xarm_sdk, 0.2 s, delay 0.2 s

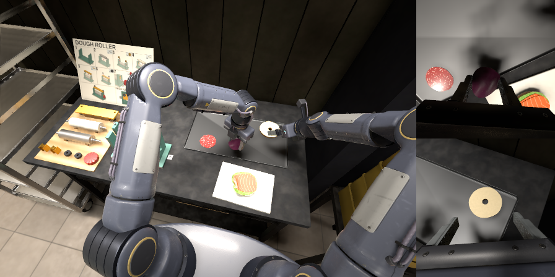R 625 -165 101, 51 31 -80, 52 -86 0, 105. L 528 17 78, 0 1 -100, -53 -85 -1, 51. Base. Camera 46 17 748, 57 14 -81, 24 -97 0
right.set_servo_cartesian([624.6, -164.9, 101.4, -179.8, -37.0, 31.0])
right.set_gripper_position(812)
left.set_servo_cartesian([528.4, 16.5, 77.6, -179.6, 0.0, -32.3])
left.set_gripper_position(391)
base.move(0.0, 0.0, 0.0)

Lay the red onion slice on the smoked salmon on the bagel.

right.set_servo_cartesian([624.6, -164.8, 101.4, -179.8, -37.0, 31.0])
left.set_servo_cartesian([458.0, -14.5, 75.8, -179.5, 0.0, -35.0])
left.set_gripper_position(390)
base.move(-0.1, -0.1, 0.0)
